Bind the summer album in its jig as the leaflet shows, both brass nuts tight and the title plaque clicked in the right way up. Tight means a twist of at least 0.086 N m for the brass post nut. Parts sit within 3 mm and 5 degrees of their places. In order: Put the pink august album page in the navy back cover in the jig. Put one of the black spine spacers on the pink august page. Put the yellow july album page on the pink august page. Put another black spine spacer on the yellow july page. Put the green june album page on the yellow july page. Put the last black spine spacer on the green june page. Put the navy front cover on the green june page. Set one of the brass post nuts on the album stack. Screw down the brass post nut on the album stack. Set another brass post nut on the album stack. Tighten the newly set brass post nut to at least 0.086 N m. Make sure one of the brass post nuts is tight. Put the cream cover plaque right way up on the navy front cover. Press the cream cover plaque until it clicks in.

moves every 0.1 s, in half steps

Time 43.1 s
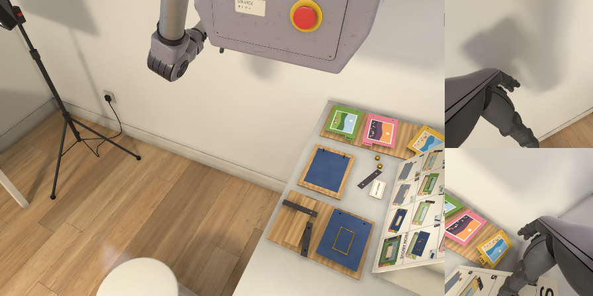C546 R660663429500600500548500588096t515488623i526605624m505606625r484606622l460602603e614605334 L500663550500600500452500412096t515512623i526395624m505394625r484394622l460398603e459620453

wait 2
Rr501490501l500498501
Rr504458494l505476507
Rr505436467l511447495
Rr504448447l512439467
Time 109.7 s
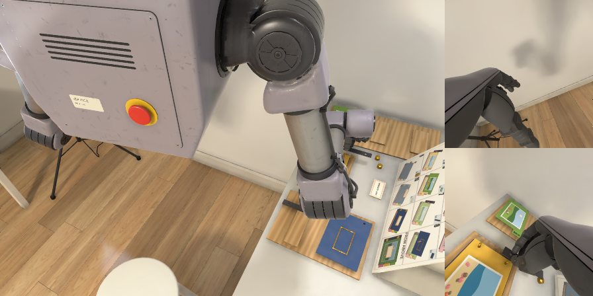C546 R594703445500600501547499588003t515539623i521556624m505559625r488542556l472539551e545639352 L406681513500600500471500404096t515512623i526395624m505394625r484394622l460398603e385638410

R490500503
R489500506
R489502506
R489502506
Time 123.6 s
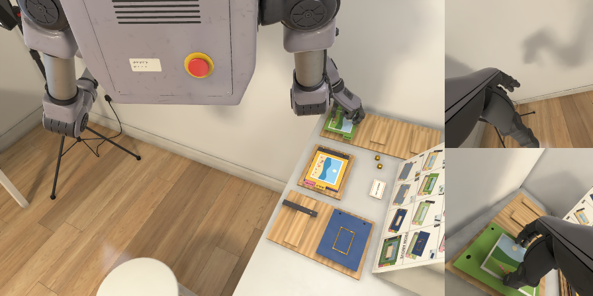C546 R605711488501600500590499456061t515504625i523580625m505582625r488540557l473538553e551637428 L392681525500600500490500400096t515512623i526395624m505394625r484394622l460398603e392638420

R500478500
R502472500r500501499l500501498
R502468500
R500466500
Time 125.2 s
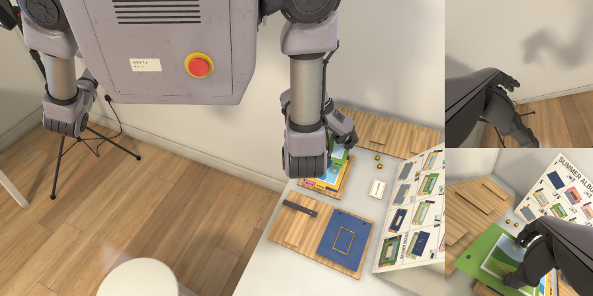C546 R584699445501600501589499455061t515504625i523580625m505582625r488543555l472540551e539642380 L392681525500600500490500400096t515512623i526395624m505394625r484394622l460398603e392638420

R459514415
R463516425
R468514438500502502500
R475512452
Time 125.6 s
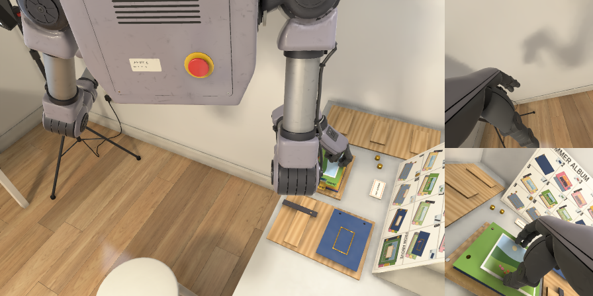C546 R576702430501600500588499453061t515504625i523580625m505582625r488543555l472540551e531638366 L392681525500600500490500400096t515512623i526395624m505394625r484394622l460398603e392638420

R484510465
R493504484
hold
R500500502
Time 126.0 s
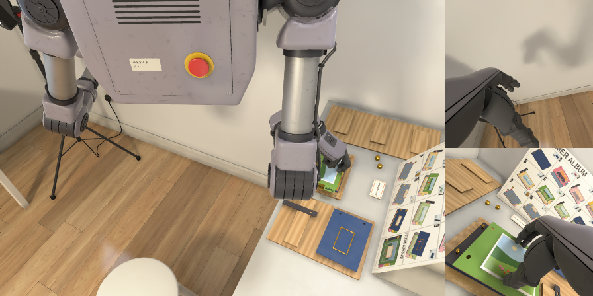C546 R575703427501600500588500453061t515504625i523580625m505582625r488543555l472540551e529636362 L392681525500600500490500400096t515512623i526395624m505394625r484394622l460398603e392638420

hold
hold
R502502504
R506502506
R507502508500500498500
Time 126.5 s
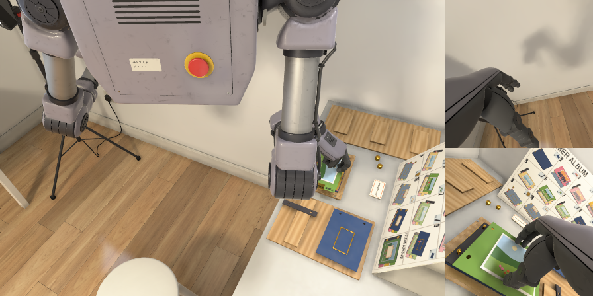C546 R575704427501600500588500453061t515504625i523580625m505582625r488543555l472540551e530636363 L392681525500600500490500400096t515512623i526395624m505394625r484394622l460398603e392638420

R507502508
R507504508
R507504508
R507502508
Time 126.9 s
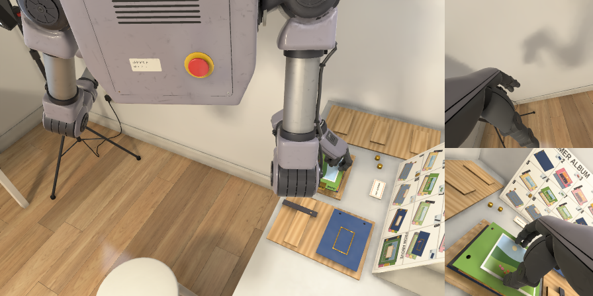C546 R576704429501600500588499453061t515504625i523580625m505582625r488543555l472540551e531637365 L392681525500600500490500400096t515512623i526395624m505394625r484394622l460398603e392638420

R507502508
R507506508
R506508506
R504508504
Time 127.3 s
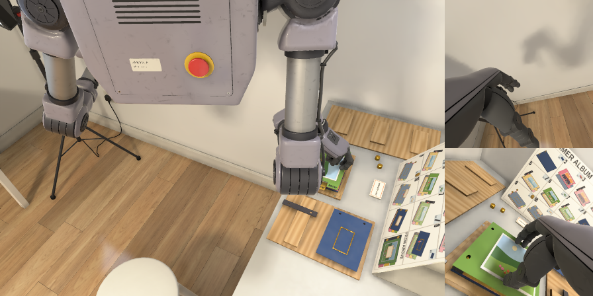C546 R578705431501600500588499453061t515504625i523580625m505582625r488543555l472540551e533638367 L393681525500600500490500400096t515512623i526395624m505394625r484394622l460398603e392638420

R502506502
R500506500
R498504498
R498502498
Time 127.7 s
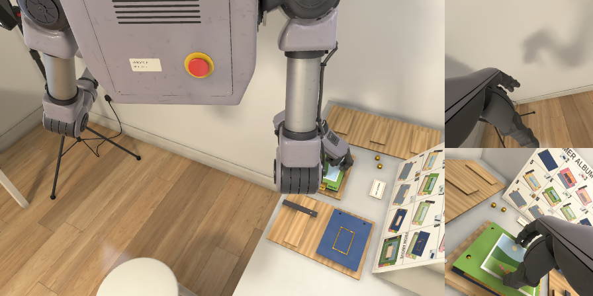C546 R578707431501600500588499453061t515505625i523580625m505582625r488543555l472540551e533638367 L392681525500600500490500400096t515512623i526395624m505394625r484394622l460398603e392638420

R502502500
R502502502
R500502502
R496502500
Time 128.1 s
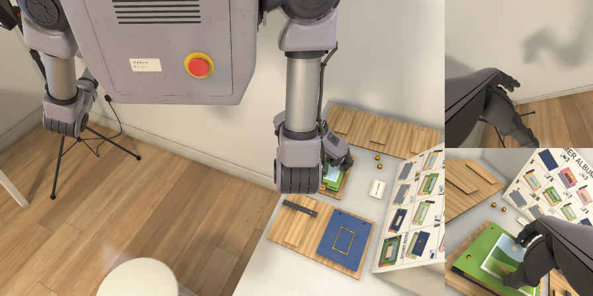C546 R578707431501600500588499453061t515505625i523580625m505582625r488543555l472540551e533638367 L393681525500600500490500400096t515512623i526395624m505394625r484394622l460398603e392638420

R500504498
hold
R502502502
hold
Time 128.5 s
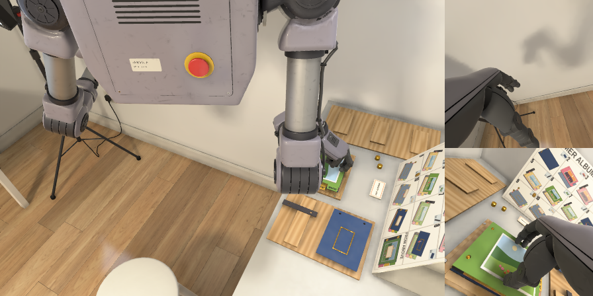C546 R578708431501600500588499453061t515505625i523580625m505582625r488543555l472540551e533638367 L393681525500600500490500400096t515512623i526395624m505394625r484394622l460398603e392638420

R498502500
hold
R502502500
hold
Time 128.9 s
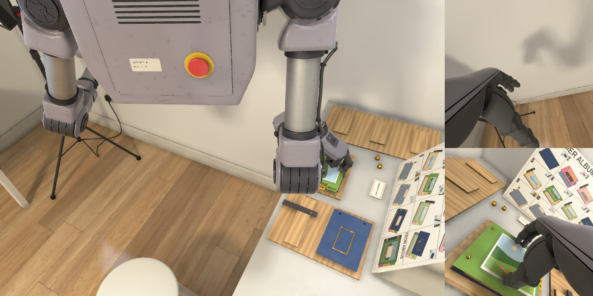C546 R578708431501600500588499453061t515505625i523580625m505582625r488543555l472540551e533638367 L392681525500600500490500400096t515512623i526395624m505394625r484394622l460398603e392638420

R500502502
R496502500
R500502498
hold
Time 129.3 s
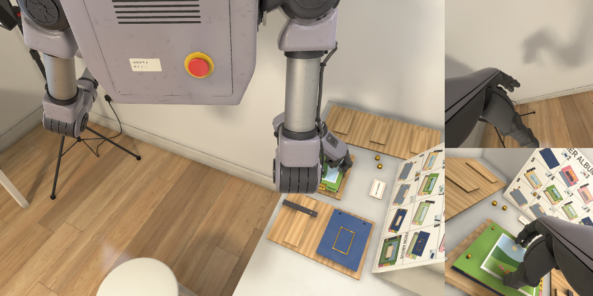C546 R578709431501600500588499453061t515505625i523580625m505582625r488543555l472540551e533638367 L392681525500600500490500400096t515512623i526395624m505394625r484394622l460398603e392638420

R502500502
R498502504
R498506502
R500506500
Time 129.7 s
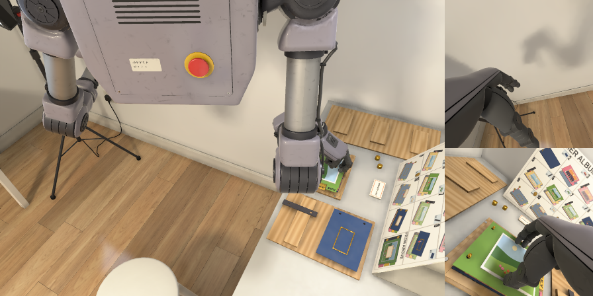C546 R578709431501600500588499453061t515505625i523580625m505582625r488543555l472540551e533638368 L392681525500600500490500400096t515512623i526395624m505394625r484394622l460398603e392638420

hold
hold
R500500500
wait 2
Rr500499501
Rt500506501i500501501m500499500r500498503l500499503
Rt500501500i501508500m500506500r500499506l501498506
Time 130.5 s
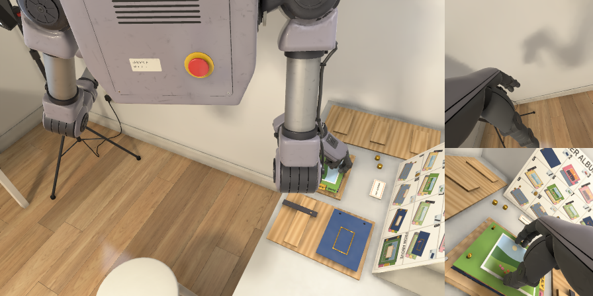C546 R578710431501600500588499453061t515505625i524580626m505583625r488542557l472540552e533638368 L392681525500600500490500400096t515512623i526395624m505394625r484394622l460398603e392638420

Rt500498500i501511500m500509500r500498509l500499506
Rt500496499m500509500r500498507l500499505
R500500498500500498500t500496499m500505500r500499505l500499504
Rt500496499
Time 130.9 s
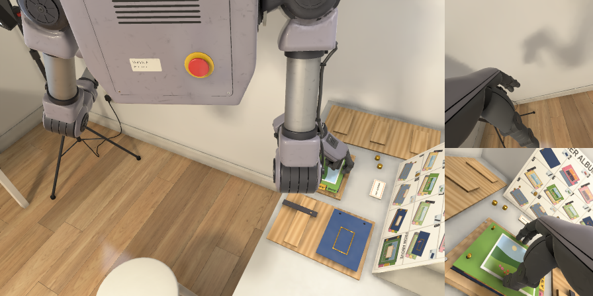C546 R578710431502600500588498453073t515503624i524590625m505592625r489540565l473538558e533638368 L393681525500600500490500400096t515512623i526395624m505394625r484394622l460398603e392638420

Rt500499500i500501500r500500501
hold
R500492500
R500482500
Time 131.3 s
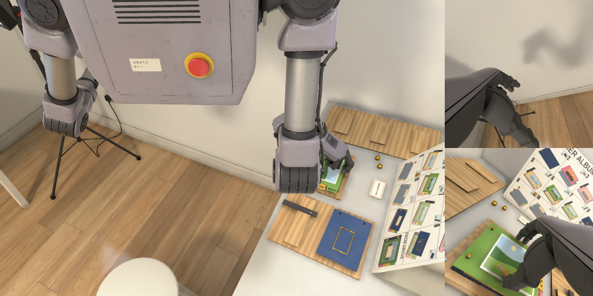C546 R578708431502600500588498453075t515502624i525591625m505592625r489540566l473538560e532638367 L392681525500600500490500400096t515512623i526395624m505394625r484394622l460398603e392638420

R500468500500500502500
R502460500
R502464500500500502500
R500476500
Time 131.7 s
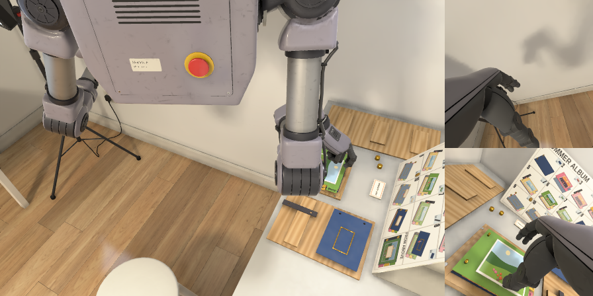C546 R578701431501600500588499453075t515502624i525591625m505592625r489540566l473538560e533637366 L393681525500600500490500400096t515512623i526395624m505394625r484394622l460398603e392638420

R500488500500500502500
hold
R500500500
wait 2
Rt500498500i500503500m500491498
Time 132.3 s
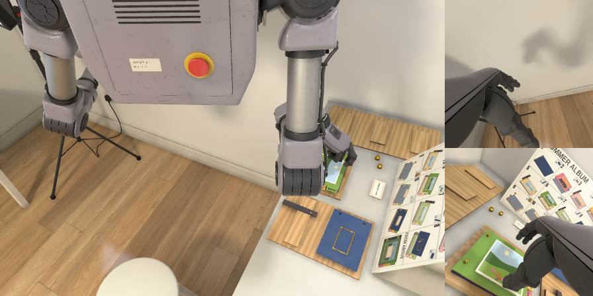C546 R578700431500600500588500453075t515502624i525591625m505592625r489540566l473538560e534637365 L392681525500600500490500400096t515512623i526395624m505394625r484394622l460398603e392638420

Rt500493500i501508500m500473489
Rt500489500i501511500m500456466
Rt500488499i501510499m500462458
Rm500480466
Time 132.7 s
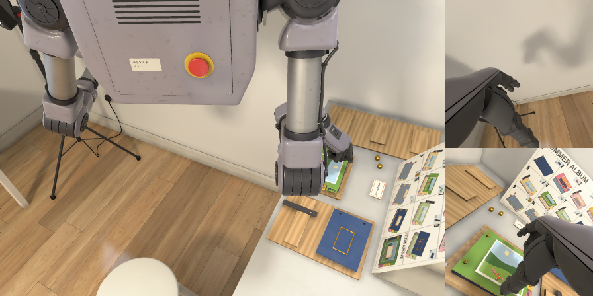C546 R578700431500600500588500453070t515491624i526603625m505549595r489540566l473538560e534637365 L392681525500600500490500400096t515512623i526395624m505394625r484394622l460398603e392638420

hold
Rm500498493
Rm500500494
hold
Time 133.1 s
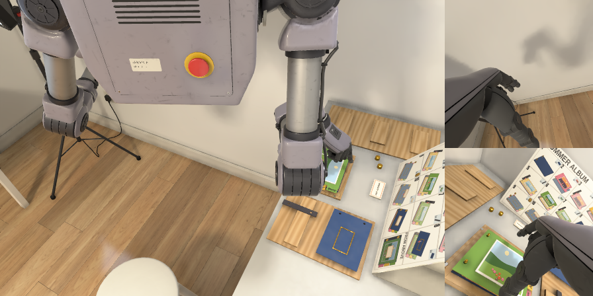C546 R578700431500600500588500453070t515488623i526602626m505543577r489540566l473538560e534637365 L392681525500600500490500400096t515512623i526395624m505394625r484394622l460398603e392638420

hold
B494502493
B481506477
B466512459
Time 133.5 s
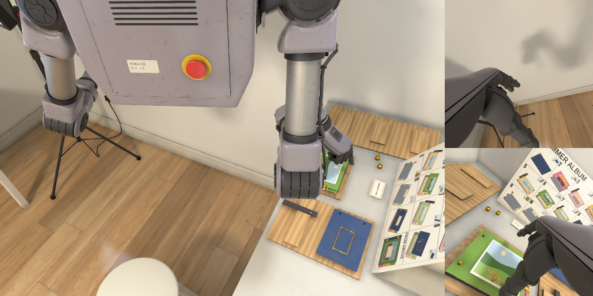C546 R578700426500600501587500451070t515488623i526602626m505544574r489540566l473538560e531637361 L395680525500600501487501401096t515512623i526395624m505394625r484394622l460398603e392638419

B457516448
B454517445
B460514452
B475509469
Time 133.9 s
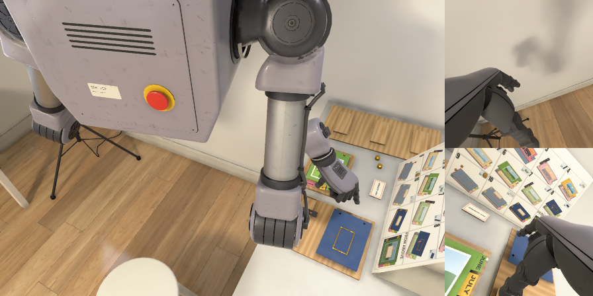C546 R573700395500600500579500439070t515488623i526602626m505544574r489540566l473538560e517637335 L405681518500600500474500403096t515512623i526395624m505394625r484394622l460398603e388638414

B491503488
hold
hold
hold
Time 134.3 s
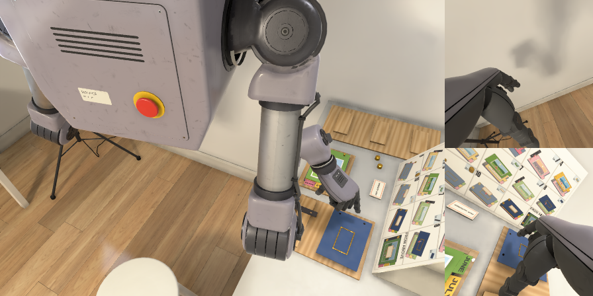C546 R572700388500600500577500436070t515488623i526602626m505544574r489540566l473538560e515637332 L409681517500600500471500404096t515512623i526395624m505394625r484394622l460398603e387638414

hold
hold
hold
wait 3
R500500500500498500500t500503501i500501500
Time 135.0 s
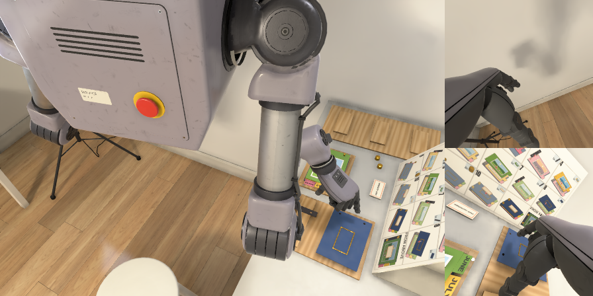C546 R572700388500600500577500437070t515488623i526602626m505544574r489540566l473538560e515637333 L408681517500600500471500404096t515512623i526395624m505394625r484394622l460398603e387638414

R496496501500488500500t501508501i500497500
R492494499500476500500t500511501i499494500
R486492498500462500500t500512501i499491500
R484490498500448500500t500511496i499490499
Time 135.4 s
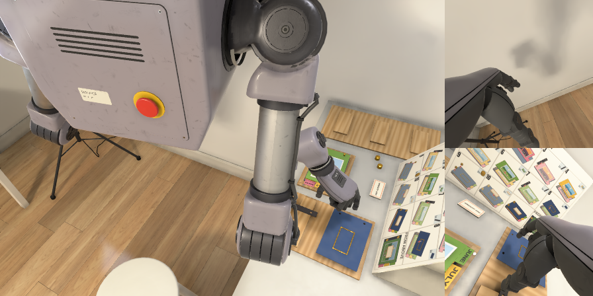C546 R570699388500600500587500451056t515499624i525596626m505544574r489540566l473538560e511635329 L408681517500600500471500404096t515512623i526395624m505394625r484394622l460398603e387638414

R480490499500440500500t500512491i499490495
R478492499500436500500t500512486i499490490
R478496499502432500500t500510487i499490487
R478498499502430500500t500510492i499491489
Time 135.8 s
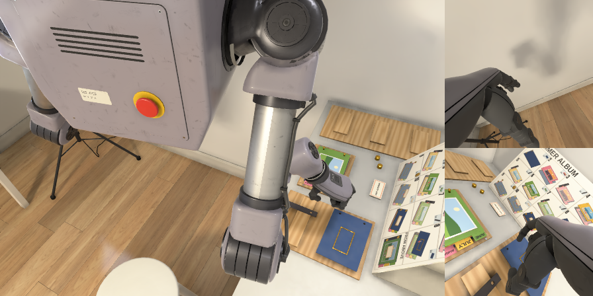C546 R566697388500600499599500489036t515513614i524583619m505544574r489540566l473538560e506628318 L408681517500600500471500404096t515512623i526395624m505394625r484394622l460398603e387638414

R478502499500430500500t500510496i499490493
R478506501502432500500t500507499i499490497
R478510501502432502500t500505500i499494499
R479514497500434502500t500499500i500499500
